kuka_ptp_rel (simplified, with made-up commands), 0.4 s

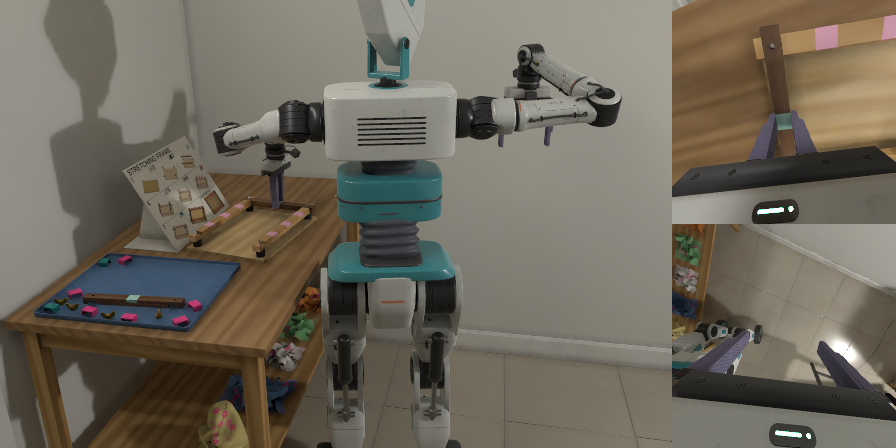R joints 51 93 -28 120 -76 108 -150, 310 -429 1076, 0 0 -100, 0 -100 0, 128. L joints 63 47 -73 73 73 -82 -89, 535 352 815, 1 2 -100, -92 39 0, 25. Torso joints 392. Base. Camera -1666 120 1623, 93 1 -38, 0 -100 -3

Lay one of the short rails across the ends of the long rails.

R: PTP_REL {A1 -0.01, A2 0.18, A3 -0.05, A4 0.04, A5 0.08, A6 -0.14, A7 -0.07}
L: PTP_REL {A1 0.08, A2 -0.08, A3 0.06, A4 -0.32, A5 0.25, A6 -0.20, A7 -0.51}
L: GRIP(42.3)
